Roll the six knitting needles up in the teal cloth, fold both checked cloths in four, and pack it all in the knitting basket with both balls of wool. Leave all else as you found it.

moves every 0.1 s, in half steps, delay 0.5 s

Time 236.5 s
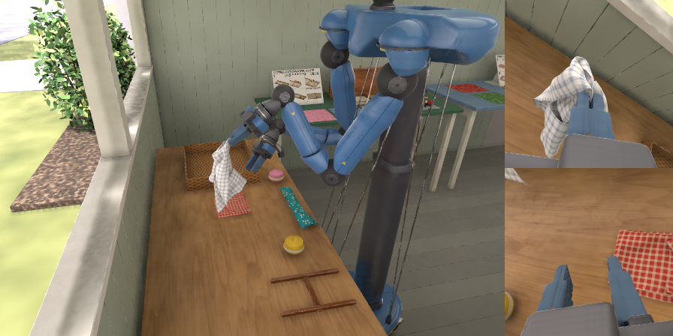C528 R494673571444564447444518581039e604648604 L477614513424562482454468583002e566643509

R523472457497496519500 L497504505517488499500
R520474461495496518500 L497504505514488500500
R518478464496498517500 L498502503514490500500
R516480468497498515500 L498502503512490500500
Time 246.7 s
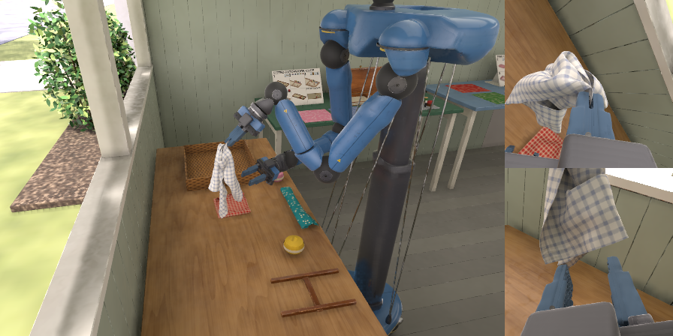C528 R489664538422503438443458570039e601648618 L475617515430570485434445552002e562641511

R512496474500490496500
R512500474502490494500
R511504479503492492500
R509506482503492492500
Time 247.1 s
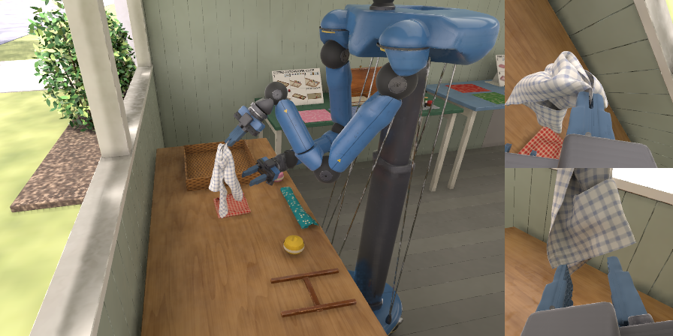C528 R491663535424503435440458568039e600648617 L475617515430569485434445552002e562641511

R508508484504494491500
R504510486504496491500
R502512489504498491500
R500512493507500490500
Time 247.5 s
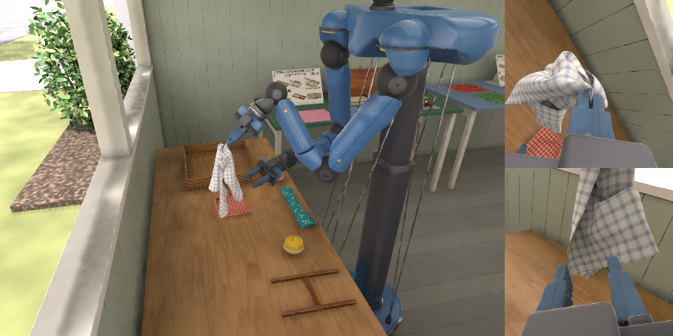C528 R493663529430505429433461563039e599648617 L475617515430569485434445552002e562641511

R499512494507502490500
R498512496505504489500
R504512486507500485500
R510510473508496484500
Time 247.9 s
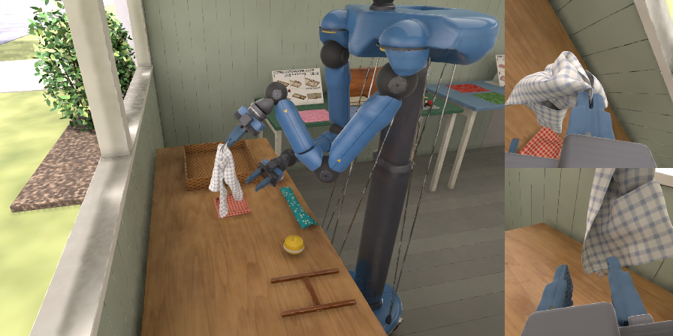C528 R495665525434512426428464559039e597649617 L475617515430569485434445552002e562641511

R510512473508496484500
R508512477508498484500
R507512481508502484500
R504510486508506484500
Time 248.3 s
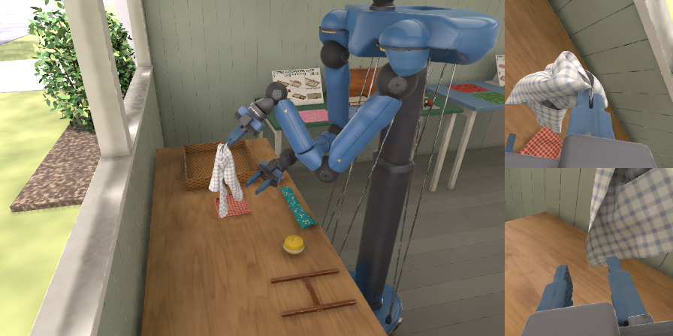C528 R495668524434520428426467559039e596649616 L475617515430569485434445552002e562641511

R498508492508510484500
R496506495509512487500
R493502500508516488500
R491498503508520488500
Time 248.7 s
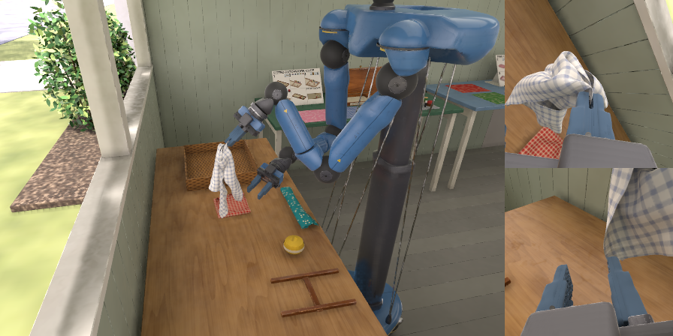C528 R497670519439533428421473555039e592650614 L475617515430570485434445552002e562641511

R487494506507522490500
R485490509503524492500
R484486514500528496500
R484484514499528497500
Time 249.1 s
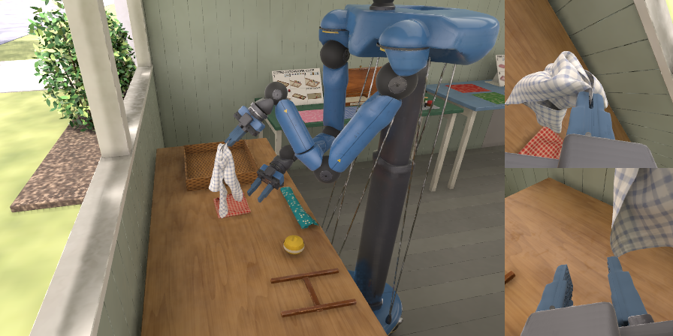C528 R496672516438544435422479559039e588650612 L475617515430569485434445552002e562641511

R489488510499518497500
hold
hold
hold
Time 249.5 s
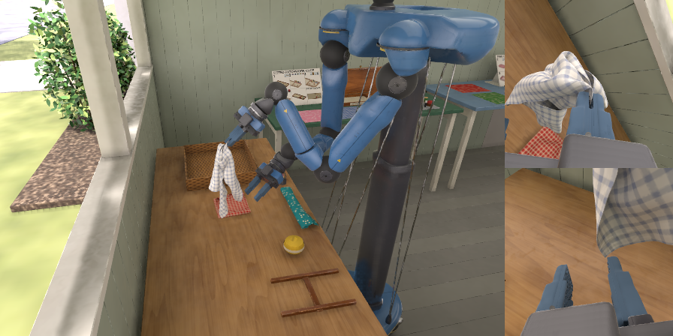C528 R494671518432552448432482571039e585651609 L475617515430570485434445552002e562641511

R495504497
R489508495
R484512492
R479516489
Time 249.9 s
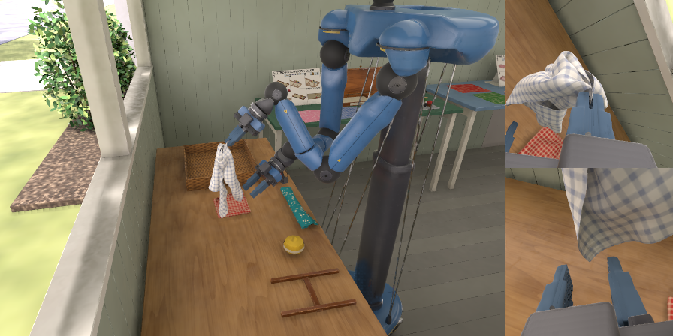C528 R491669520427553457442483579039e583651607 L475617515430570485434445552002e562641511

R476520489
R475518491
R475516491
R478516490
R484512492
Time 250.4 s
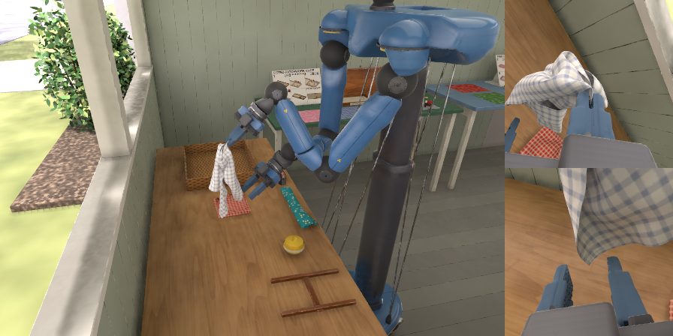C528 R489671519427553457442483579039e582651605 L475617515430569485434445552002e562641511

R489508495
R495504497
hold
hold
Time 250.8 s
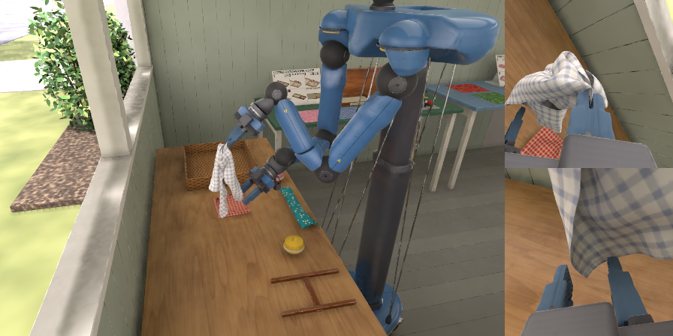C528 R483675516427553457442483579039e579651602 L475617515430570485434445552002e562641511

hold
hold
hold
hold
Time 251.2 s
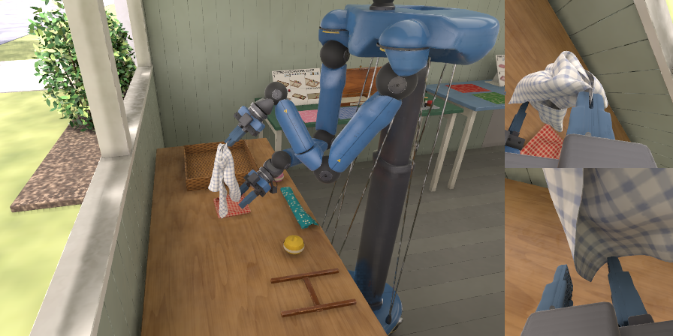C528 R480677515427553457442483579039e577651600 L475617515430570485434445552002e562641511

hold
R497502501
R493504500
R491504499
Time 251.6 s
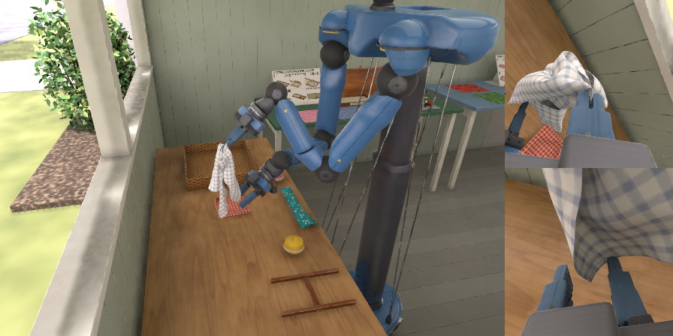C528 R481677515427553457441483579039e577651600 L475617515430569485434445552002e562641511

R492504497
hold
hold
R502498501500500500494
hold
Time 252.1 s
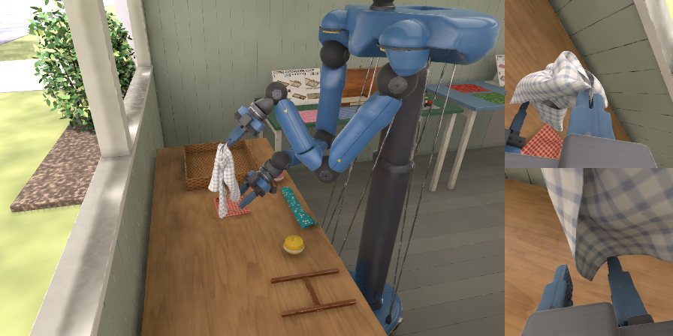C528 R480678515427553457442483579039e576651599 L475617515430569485434445552002e562641511

hold
R500500500502500501494
hold
R500500500500500500494
